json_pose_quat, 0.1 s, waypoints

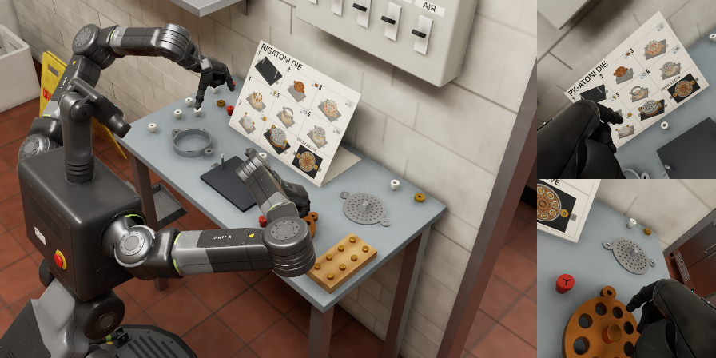R 495 -243 65, 0 0 -100, 90 -44 0, 47, tips 15 5 125, 15 89 125, 6 44 74, -10 40 66, -22 39 60. L 487 48 308, 0 0 -100, -100 0 0, 72, tips 15 12 123, 15 -106 124, 6 -44 74, -10 -40 66, -21 -39 60. Base. Camera -343 -1055 1245, 51 54 -67, 73 -68 0
{"right": {"position": [0.495, -0.243, 0.065], "rotation": [0.001, -0.849, -0.528, 0.000], "gripper": 0.047, "thumb": [0.015, 0.005, 0.125], "index": [0.015, 0.089, 0.125], "middle": [0.006, 0.044, 0.074], "ring": [-0.010, 0.040, 0.066], "little": [-0.022, 0.039, 0.060]}, "left": {"position": [0.487, 0.048, 0.308], "rotation": [0.000, 0.707, -0.707, -0.002], "gripper": 0.072, "thumb": [0.015, 0.012, 0.123], "index": [0.015, -0.106, 0.124], "middle": [0.006, -0.044, 0.074], "ring": [-0.010, -0.040, 0.066], "little": [-0.021, -0.039, 0.060]}, "base": [0.000, 0.000, 0.000]}

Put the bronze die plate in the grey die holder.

{"right": {"position": [0.501, -0.246, 0.056], "rotation": [0.001, -0.848, -0.530, -0.001], "thumb": [0.015, 0.004, 0.124], "index": [0.016, 0.089, 0.125]}, "left": {"position": [0.486, 0.047, 0.309], "rotation": [0.000, 0.707, -0.707, -0.001], "gripper": 0.071, "middle": [0.006, -0.043, 0.075], "ring": [-0.010, -0.041, 0.066], "little": [-0.021, -0.039, 0.061]}, "base": [0.001, 0.000, 0.000]}
